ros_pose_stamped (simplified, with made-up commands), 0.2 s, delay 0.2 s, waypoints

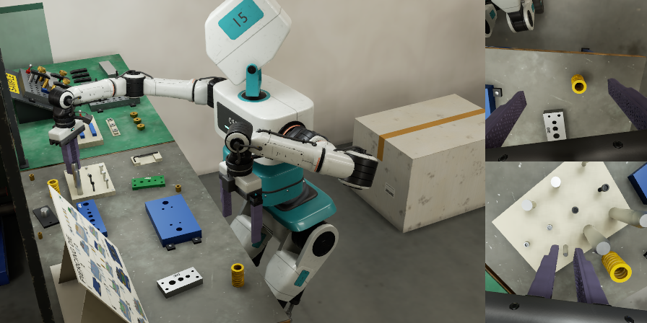R 562 -363 912, 0 0 -100, 83 55 0, 24. L 351 351 1018, 0 0 -100, 0 100 0, 128. Base. Camera 1066 1481 1994, -47 -73 -51, -84 55 -2
right_pose: {position: {x: 0.5625, y: -0.3630, z: 0.9124}, orientation: {x: -0.472, y: -0.882, z: 0.000, w: 0.000}}
right_gripper: {position: 0.0239}
left_pose: {position: {x: 0.3509, y: 0.3509, z: 1.0176}, orientation: {x: 0.000, y: -1.000, z: 0.000, w: 0.000}}
left_gripper: {position: 0.1280}
base: {forward: 0.0000, left: 0.0000, turn_left: 0.000}

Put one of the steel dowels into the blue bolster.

right_pose: {position: {x: 0.5611, y: -0.3634, z: 0.8971}, orientation: {x: -0.472, y: -0.881, z: 0.000, w: 0.000}}
left_pose: {position: {x: 0.3511, y: 0.3506, z: 1.0181}, orientation: {x: 0.000, y: -1.000, z: 0.000, w: 0.000}}
